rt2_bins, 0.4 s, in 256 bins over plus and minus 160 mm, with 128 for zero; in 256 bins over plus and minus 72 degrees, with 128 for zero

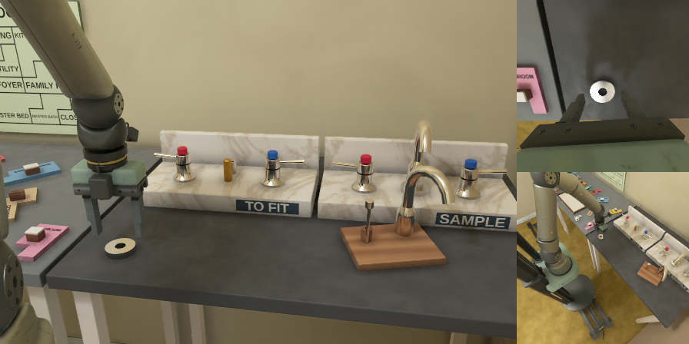R 423 58 46, 0 0 -100, 8 -100 0, 67. Base. Camera -247 -346 460, 90 20 -39, 21 -98 -3

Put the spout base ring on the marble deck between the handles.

0 127 129 124 128 128 128 100 128 128 128
